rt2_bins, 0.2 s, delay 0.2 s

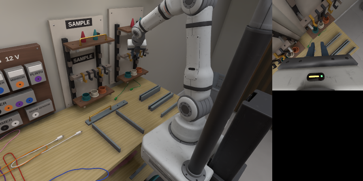R 592 -130 380, 44 -31 -84, -55 -83 2, 20. Base. Camera -169 586 793, 59 -59 -55, -67 -74 8

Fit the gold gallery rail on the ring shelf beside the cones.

0 125 153 103 128 128 107 208 128 128 128
